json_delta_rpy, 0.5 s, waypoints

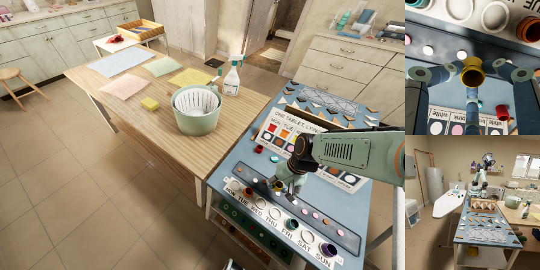R 398 159 81, 0 0 -100, 28 96 0, 28, tips 0 -22 145, 19 11 146, -20 11 145. Base. Camera 38 256 665, 51 38 -77, 60 -80 0

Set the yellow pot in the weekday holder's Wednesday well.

{"arm": {"position": {"x": -71.0, "y": 19.0, "z": -12.8}, "rotation": {"roll": 0.3, "pitch": 0.7, "yaw": -15.7}, "grip": 0.10, "thumb": {"thumb_x": 0.0, "thumb_y": 21.1, "thumb_z": -10.4}, "index": {"index_x": -28.0, "index_y": -16.9, "index_z": -18.0}, "middle": {"middle_x": 26.6, "middle_y": -14.8, "middle_z": -16.6}}, "base": {"forward": -0.1, "left": 0.0, "turn_left": 0.0}}
